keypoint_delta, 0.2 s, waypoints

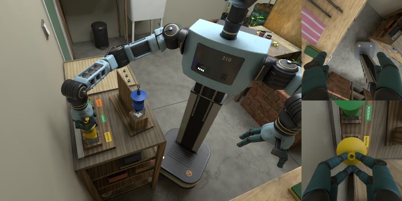R -252 689 467, -1 100 0, 93 1 36, 11, tips 18 -14 130, 19 13 130, -19 5 130, -19 -4 130. L 413 555 295, 0 100 0, -84 0 54, 112, tips 19 66 131, 19 -66 131, -19 -66 131, -19 66 131. Base. Camera 1708, 4 74 68, 100 -5 0

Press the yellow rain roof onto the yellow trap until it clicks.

R500510500511501504491500497t500520491i500470482m500473482r500527481 L499500499501500501501500501
